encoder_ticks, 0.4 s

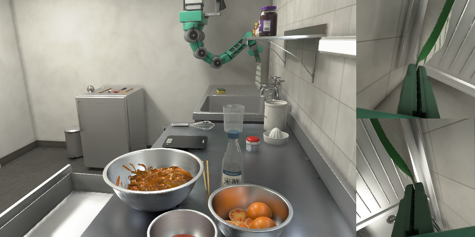R joints -22 26 18 84 118 137 58, 584 -42 1156, 38 -2 -92, 92 -5 38, 2. L joints -7 11 38 80 127 135 45, 584 173 1154, 38 0 -92, -92 1 -38, 2. Torso joints 585. Base. Camera 332 -2599 1360, -19 94 -27, 98 19 -3
1798,2347,2255,3005,3395,3611,2711,2,1966,2175,2478,2956,3493,3584,2562,2,585,0,0,2048

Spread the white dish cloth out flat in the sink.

1770,2487,2197,2893,3465,3450,2818,2,2023,2299,2421,2886,3596,3463,2587,0,585,0,0,2048
